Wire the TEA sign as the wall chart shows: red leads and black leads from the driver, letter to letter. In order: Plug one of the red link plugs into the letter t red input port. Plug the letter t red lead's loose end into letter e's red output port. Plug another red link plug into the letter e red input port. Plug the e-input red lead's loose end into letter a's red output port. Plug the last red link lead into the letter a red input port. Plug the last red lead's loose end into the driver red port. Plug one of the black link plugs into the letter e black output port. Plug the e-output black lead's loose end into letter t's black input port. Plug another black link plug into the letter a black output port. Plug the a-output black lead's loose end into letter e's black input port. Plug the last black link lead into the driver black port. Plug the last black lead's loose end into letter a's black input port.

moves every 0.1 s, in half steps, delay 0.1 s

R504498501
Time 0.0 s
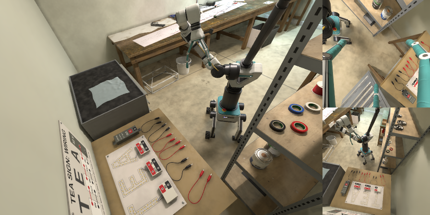C547 R554630465518592465431487429175t500404700i583548700m417548700e546619562

R503496499498502499500t500506500i495497500m505497500
R501496496496504501500t500512500i490494500m510494500e484512497
R501494492492510499500t500512500i490494500m510494500e475520498
R498492487487518500500t500511500i491495500m509495500e476524502
R497490480482524498500t500511500i490495500m510495500
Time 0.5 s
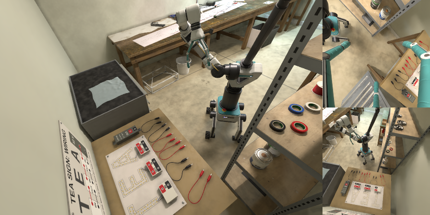C547 R553630464517591463429485431157t500415700i574542700m427542700e544620562

R497488473477530498500t500511500i490495500m509495500
R496488469475532498500t500511500i491495500m509495500
R496488469475534499500t500511500i491494500m509494500e488526515
R496488469475534499500t500511500i491494500m509494500e485526512
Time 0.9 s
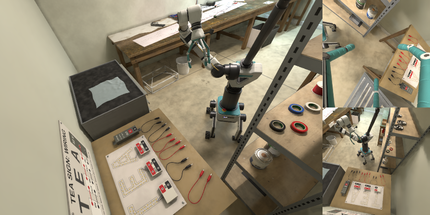C547 R552628459511586450419479446130t500429700i562536700m438536700e544623565

R495488466475534499500t500511500i490494500m510494500e493522514
R497488467475534498500t500511500i490495500m510495500e498518516
R499488468473532499500t500511500i490494500m510495500e492520512
R497488467473532499500t500512500i490494500m510494500e492518510
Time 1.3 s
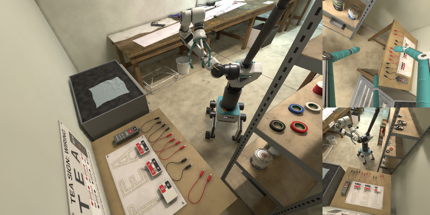C547 R550626452500577437410473467101t500444700i550529700m450529700e544626568

R495488466473532499500t500512500i490494500m510494500e495512509
R497488467475532498500t500512500i490494500m510494500e495508502
R500490470477530498500t500512500i489494500m510494500e496504501
R500492477484524498500t500512500i489494500m511494500e500502500
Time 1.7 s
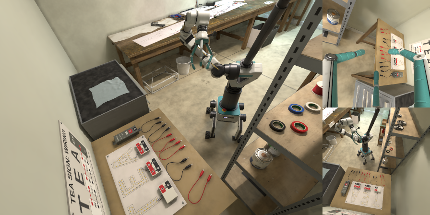C547 R547624445487567427405470490071t500460700i537521700m463522700e544627569

R502494484487516500500t500513500i489494500m511494500e505500504
R501494492492510499500t500513500i489494500m511494500
Rt500506500i490494500m510494500
R502496501t500504500i495497500m505497500
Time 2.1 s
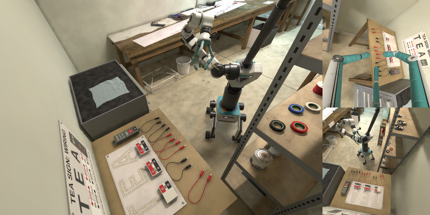C547 R546623441478561424404471504039t500477700i523514700m476514700e545627570

Rt500503499i498499499m502499499
Rt500507498i493496498m507496498
Rt500500499i499499500m502499500
Rt500498501
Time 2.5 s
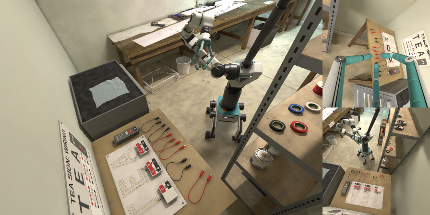C547 R546623441478560423404471505025t500483699i516510699m483510699e545626570

hold
R505494504
hold
hold
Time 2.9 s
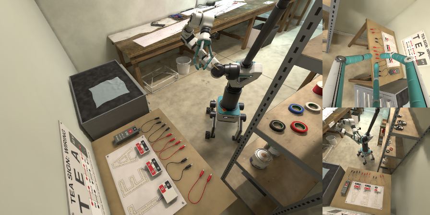C547 R546622441478560423404471505025t500481700i516509700m484509700e545626570

hold
R504498501
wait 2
R503490503499500502500e489502496
R504480506e480496495
R506468508e476486496
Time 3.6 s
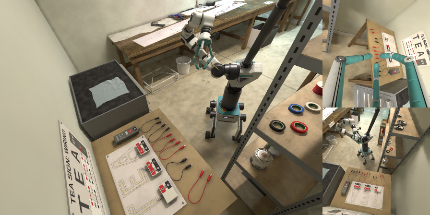C547 R547622441478560423405470505025t500481700i516509700m484510700e545626570

R505458510497500501500e477472498
R504450508e480458501
R504440508e484448503
R504430506e487440500
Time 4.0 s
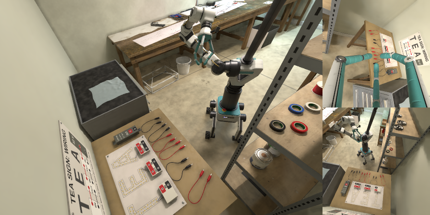C547 R547614443477559423405470505025t500481700i516509700m484510700e543622570

R505434504e489440500
R504442501e490442505
R504444501e493442508
R501442503e493442508
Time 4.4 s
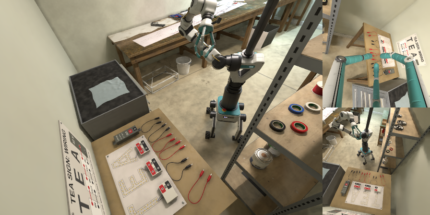C547 R547603443477559423405470505025t500481700i516509700m484510700e542610571

R502442501e494442506
R504446501e493446508
R504450501e495448509
R504450501e495450509
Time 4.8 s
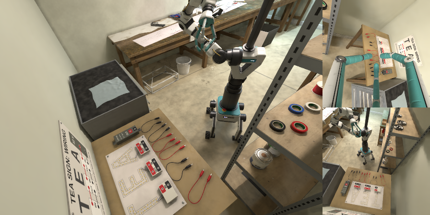C547 R547594443477559423405470505025t500481700i516509700m484510700e542598572

R502450501e495450507
R503450499e494450506
R503448499e494448506
R502448501e494448506
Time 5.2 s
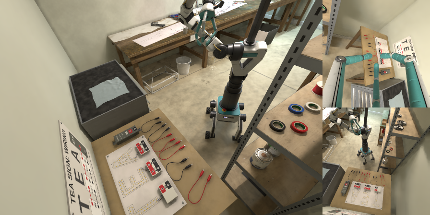C547 R547586443477559423405470505025t500481700i516509700m484510700e543588573

R504448501e495446507
R504448499e496446505
R503448499e496446505
R503448499e494448504
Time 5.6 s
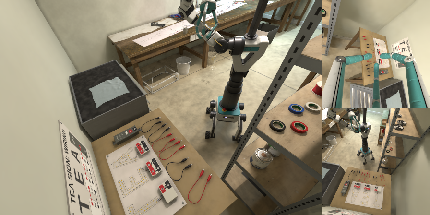C547 R547577443477559423405470505025t500481700i516509700m484510700e543577574

R503448499e495448502
R503450499500500500500e495450502
R503452499e495450502
R503450499e493450502
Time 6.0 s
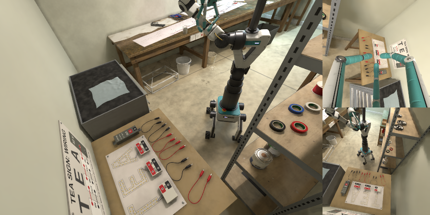C547 R547568443477560423405470505025t500481700i516509700m484510700e543567575

R503448499500500500500e493448502
R503450497e491450501
R503458497e491454501
R503468497e489466500
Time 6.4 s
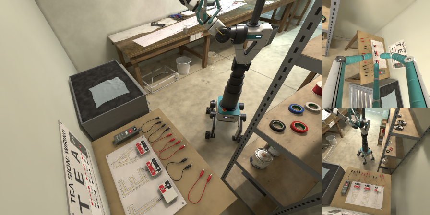C547 R547560442477560423405470505025t500481700i516509700m484510700e543557575

R503480499e487484500
hold
R502496501500500500500
hold
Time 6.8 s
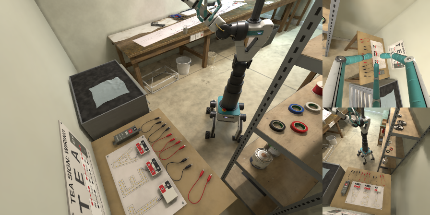C547 R547557441478560423405470505025t500481700i516509700m484510700e543551575

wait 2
B503499499
B509496496
B517492493
B525488491
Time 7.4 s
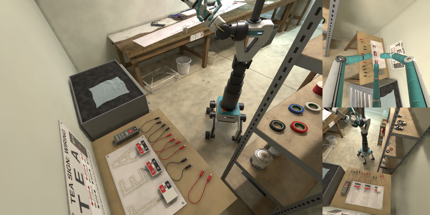C547 R546557441477560423405470505025t500481700i516509700m484510700e542551574

B532485488
B539481485
R500498500 B545479483
B550477481
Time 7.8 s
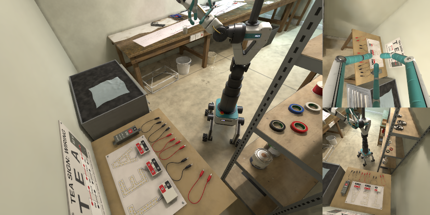C547 R532557433474560424405470509025t500481700i516509700m484510700e533552567

B555475479
B558472478
B561471477
B563470476
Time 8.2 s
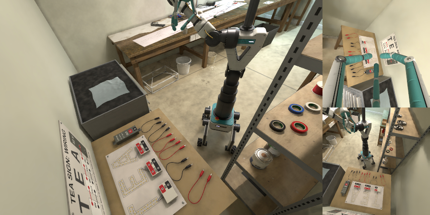C547 R509557421470560426406470514025t500481700i516509700m484510700e518552554

B563470475
B563470476
B562470476
B560471477
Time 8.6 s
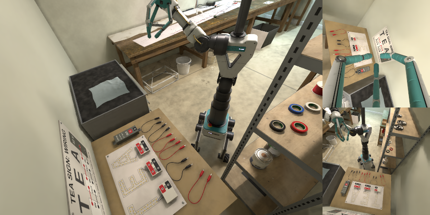C547 R481557409465560428407471521025t500481700i516509700m484510700e500552541

B557473478
B553475480
B548478482
B542480484
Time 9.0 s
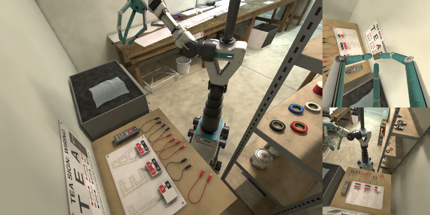C547 R455557400460560431408471527025t500481700i516509700m484510700e483552531

B536483486
B529486489
B522490492
B514494495
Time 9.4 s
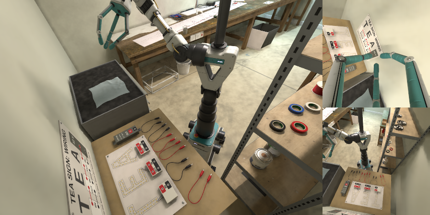C547 R438557395457560433410471531025t500481700i516509700m484510700e472551525

B506497497
hold
hold
hold
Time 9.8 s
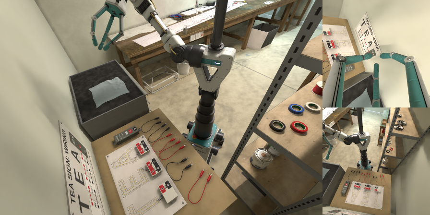C547 R434557394456560433410470532025t500481700i516509700m484510700e469551523

hold
hold
hold
hold
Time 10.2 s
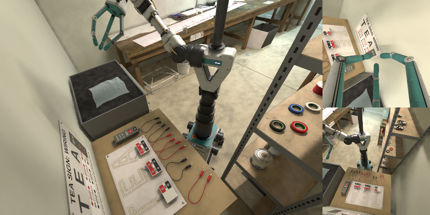C547 R434557394456560433410470532025t500481700i516509700m484510700e469551523

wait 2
R504498501
R501502503499500497500
R497506503498502495500
R492512506495502490500
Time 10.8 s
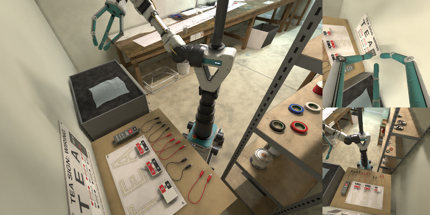C547 R434557395456560433410471532025t500481700i516509700m484510700e469552523

R487518506493504485500
R483526507490504480500
R481532506490506475500
R479540505489506471500
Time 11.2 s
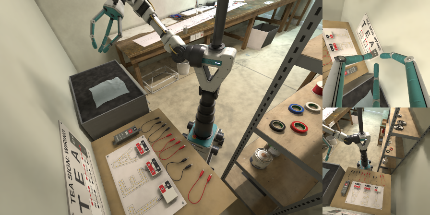C547 R432561395460561431409480535025t500481700i516509700m484510700e466556525

R477546505489506466500
R476554502486506461500
R477562498486506457500
R481570493487508453500
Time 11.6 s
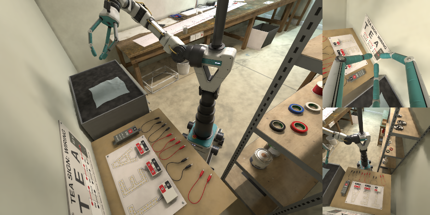C547 R428569396470562428408501539025t500481700i516509700m484510700e459565526

R488576487486506450500
R494580481487506447500
R503588473487504442500
R512592466490504439500
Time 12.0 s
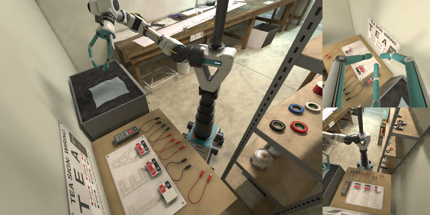C547 R425583394486562423414531541025t500481700i516509700m484510700e450579526

R524594457491502435500e444624467
R535594449494500434500e446628455
R549594439494496432500e447634445
R563592431497494431500e453634434
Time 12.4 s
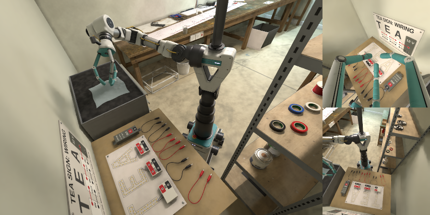C547 R429599387508559419433563540025t500481700i516509700m484510700e441598522

R578586424501492430500e461634420
R589580417503488431500e468628410
R600576410506486434500e477618403
R607576409510484438500e486612395
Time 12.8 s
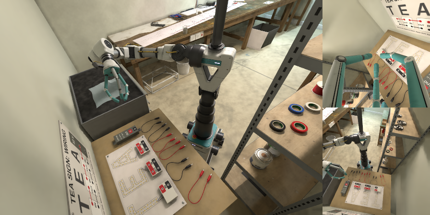C547 R443615374534549420464586537025t500481700i516509700m484510700e433622509

R615574405514480443500e494604387
R623574400517478451500e500592375
R631576396520476461500e508580365
R640576393522474469500e515568357
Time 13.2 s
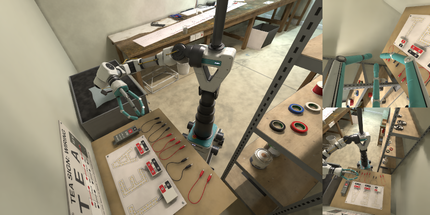C547 R463628358559538429491591541025t500481700i516509700m484510700e431640488

R650578394524472481500e520548348
R662578398526470492500e527528342
R667580407528468504500e532508339
R670580416529468513500e540490340
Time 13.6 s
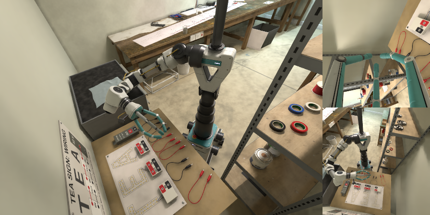C547 R489642340575537446496585553025t500481700i516509700m484510700e434650461

R667582430529468521500e545472344
R663580443526470528500e553460351
R651580456525472537500e559450360
R637578466523474542500e564442368
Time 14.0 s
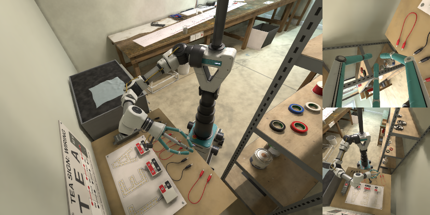C547 R518657328580552469477573564025t500481700i516509700m484510700e441646433

R619578475520476545500e567434377
R598574480517478548500e571428391
R580570484514482550500e573426403
R560562487512484551500e575426414
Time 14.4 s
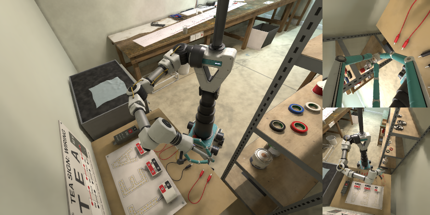C547 R539673323567573489450555567025t500481700i517509700m484510700e453636410

R543558488509488552500e576430423
R526550488505490551500e572432434
R515542486501492549500e568436448
R503532486500494547500e568440452
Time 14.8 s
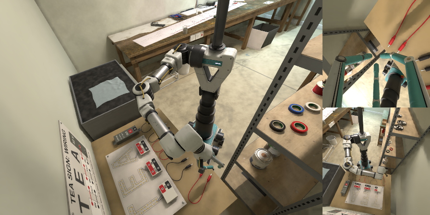C547 R546685321543590500431533565025t500481700i517509700m484510700e466623396

R497524484500494542500e565446460
R493518485499496538500e558452470
R488512485497498533500e549458475
R488506487496498528500
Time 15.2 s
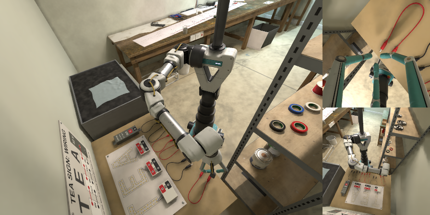C547 R544691319518598502423513562025t500481700i517509700m484510700e477613388

R491502490498498523500
R493500491498498518500
R494500494498500512500
R499500497497500508500
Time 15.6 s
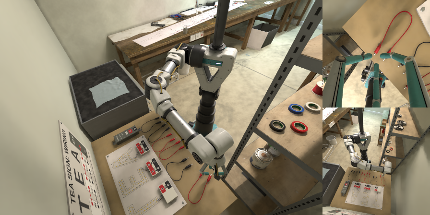C547 R540692316503600501421502561025t500481700i517509700m484510700e483608385

R500498500
hold
hold
R502506501
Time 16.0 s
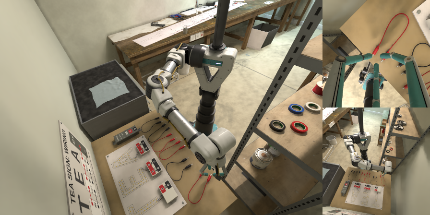C547 R540692316500600500421500561025t500481700i517509700m484510700e484607385

R503516499
R501528496
R501536496
R499540496502500501500
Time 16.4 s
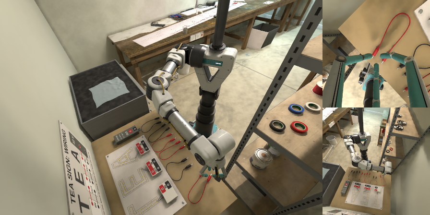C547 R539696315500600500421500561025t500481700i517509700m484510700e484609385

R499542496
R501540496
R503538499
R502532501
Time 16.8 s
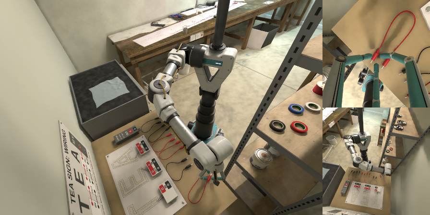C547 R539703315500600501421500561025t500481700i517509700m484510700e486613384

R502522501
R504512501
hold
hold
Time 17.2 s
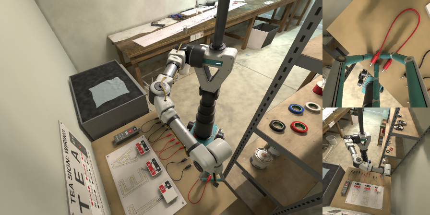C547 R539707314500600500421500561025t500481700i517510699m484510700e486616384

hold
Rt500505500i496497500m504497500
hold
Rt500506500i496497500m504497500
R501502503t500501500i499500500m505497500
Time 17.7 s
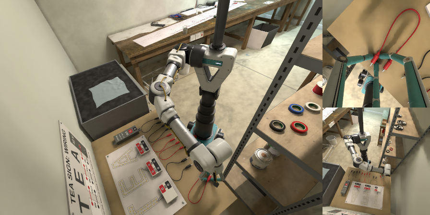C547 R539707314500600500421500561019t500484700i514508700m487508700e486616384

Rt500505498i494497498m505497498
Rt500510496i488493495m510494495
Rt500514495i484490494m514492494
Ri489490495m511491495
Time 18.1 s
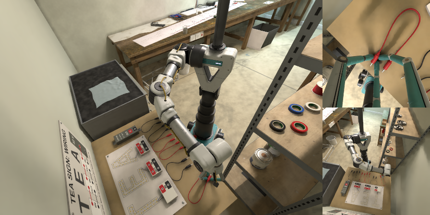C547 R539707315500600500421500561011t500486699i508507698m492507698e486616384

R502500501505504498500i491492496m509491496
R500500500512512491500
R499500497519520483500m508492496
R497502497522524480500
